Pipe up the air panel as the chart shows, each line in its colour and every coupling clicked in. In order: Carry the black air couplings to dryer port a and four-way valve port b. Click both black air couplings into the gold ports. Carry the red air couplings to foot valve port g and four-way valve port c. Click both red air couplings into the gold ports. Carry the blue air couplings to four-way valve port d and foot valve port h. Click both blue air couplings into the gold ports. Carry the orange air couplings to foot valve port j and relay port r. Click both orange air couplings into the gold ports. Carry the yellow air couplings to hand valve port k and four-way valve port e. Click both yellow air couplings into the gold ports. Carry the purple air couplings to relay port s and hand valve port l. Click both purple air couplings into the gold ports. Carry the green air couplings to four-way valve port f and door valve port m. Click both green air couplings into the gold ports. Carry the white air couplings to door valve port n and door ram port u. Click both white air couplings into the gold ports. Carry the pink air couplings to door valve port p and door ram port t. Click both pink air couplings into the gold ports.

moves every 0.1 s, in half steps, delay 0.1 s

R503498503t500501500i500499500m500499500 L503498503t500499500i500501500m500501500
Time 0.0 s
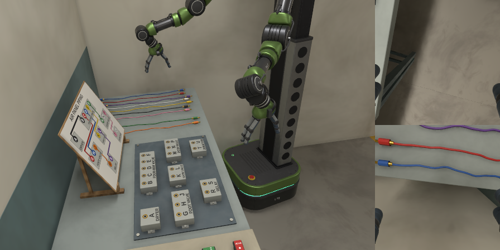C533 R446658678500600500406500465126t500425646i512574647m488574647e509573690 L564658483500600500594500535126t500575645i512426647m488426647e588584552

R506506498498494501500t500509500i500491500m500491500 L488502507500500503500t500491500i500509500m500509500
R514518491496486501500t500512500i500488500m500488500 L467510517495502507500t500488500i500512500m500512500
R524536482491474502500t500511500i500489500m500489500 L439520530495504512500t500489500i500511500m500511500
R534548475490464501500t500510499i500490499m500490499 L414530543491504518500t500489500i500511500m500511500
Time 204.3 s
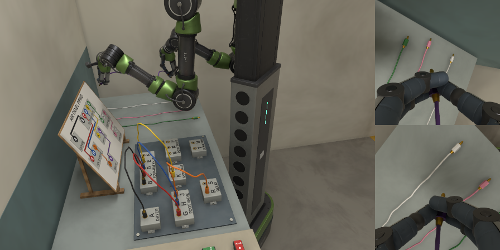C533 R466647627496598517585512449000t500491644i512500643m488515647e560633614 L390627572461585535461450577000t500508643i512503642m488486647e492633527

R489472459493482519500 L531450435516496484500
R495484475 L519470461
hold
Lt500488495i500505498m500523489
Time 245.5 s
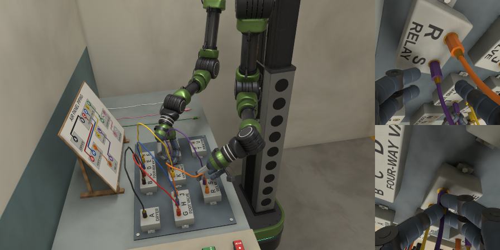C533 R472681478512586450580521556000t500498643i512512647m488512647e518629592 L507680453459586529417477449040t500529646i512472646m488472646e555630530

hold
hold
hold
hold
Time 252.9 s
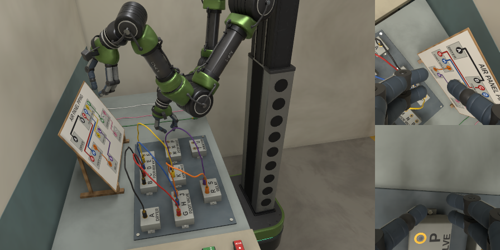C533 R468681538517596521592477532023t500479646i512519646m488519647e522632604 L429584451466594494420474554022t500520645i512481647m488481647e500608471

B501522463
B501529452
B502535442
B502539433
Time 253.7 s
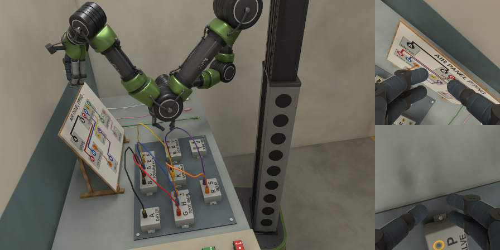C533 R465681542522596514597477500023t500479646i512519646m488519647e537632588 L400584472466594506442474577022t500520645i512481647m488481647e476608468

B503545423
B503542428
B503538434
B502533443
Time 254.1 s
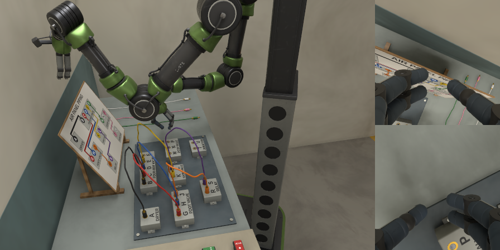C533 R464681545525596509595477479023t500479646i512519646m488519647e544632574 L385584491469594513460474588022t500520645i512481647m488481647e458608471

B501527453
R503498503 B501520465
B501513478
B500506491
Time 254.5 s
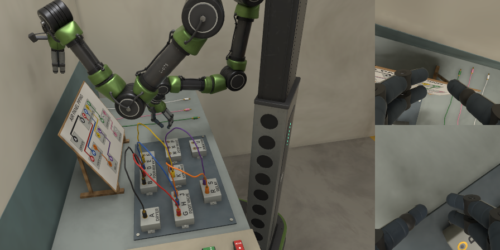C533 R463681547526596506592477467023t500479646i512519646m488519647e547632565 L378584503470594517471474592022t500520645i512481647m488481647e447608475

hold
hold
hold
hold
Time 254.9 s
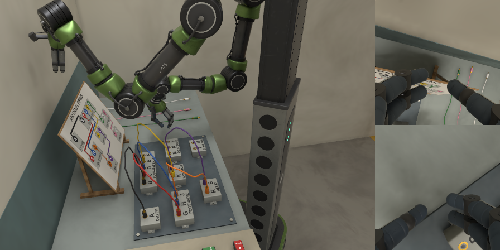C533 R463681547526596506591477466023t500479646i512519646m488519647e547632563 L378584504470594517472475592022t500520645i512481647m488481647e446608475

hold
R508500506503502497500 L502504527495500507500
R516500516506504495500 L503508560490500516500
R526502528508506491500 L505516600481502527500
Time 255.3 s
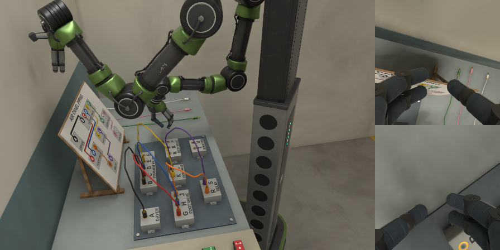C533 R463681547527596506591477466023t500479646i512519646m488519647e547632563 L377584505469594516472475593022t500520645i512481647m488481647e446608475

R534504537511508488500 L504520627475504536500
R539504543516508484500 L504526642472504539500
R541504546517510483500 L503532646471506540500
R544504547517510480500 L498540645471506537500
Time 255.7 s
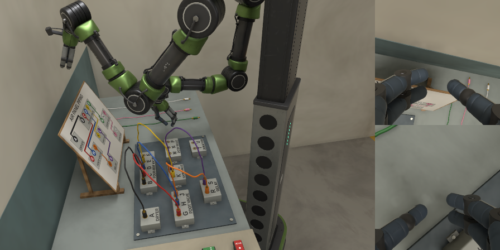C533 R468681552532594510588474461023t500479646i512519646m488519647e548632564 L377587522455589507477481595022t500520645i512481647m488481647e453612487

R545504548517512480500 L495548640470508536500
R547504550519512479500 L491558635470510533500
R547504550519510479500 L487568631472512529500
R545504548517510480500 L483580623472514523500
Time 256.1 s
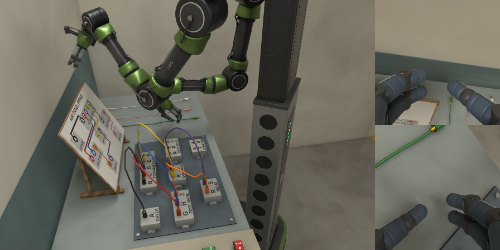C533 R476682561544588517582468452023t500479646i512519646m488519647e549632564 L375596547437578493484495599022t500520645i512481647m488481647e462615499

R544504547517510480500 L480588616474516522500
R543504545516510482500 L479600606476518518500
R543504542516510482500 L480608598477518516500
R542502541517510483500 L481618586479518512500
